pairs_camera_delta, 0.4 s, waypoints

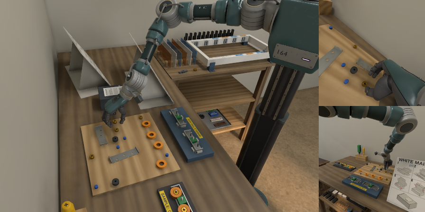R -196 75 1036, -4 80 60, -94 18 -30, 33, tips 15 23 125, 24 71 125, 6 71 125, -10 40 66, -21 39 59. Base. Camera 754, 4 -80 -60

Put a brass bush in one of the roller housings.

position x=+1 y=+2 z=+3 rotation rx=+0.0 ry=-0.2 rz=-0.2 thumb thumb_x=+0 thumb_y=+0 thumb_z=+0 index index_x=+0 index_y=+0 index_z=+0 middle middle_x=+0 middle_y=+0 middle_z=+0 ring ring_x=+0 ring_y=+0 ring_z=+0 little little_x=+0 little_y=+0 little_z=+0 | base forward=+0 left=+0 turn_left=+0.0
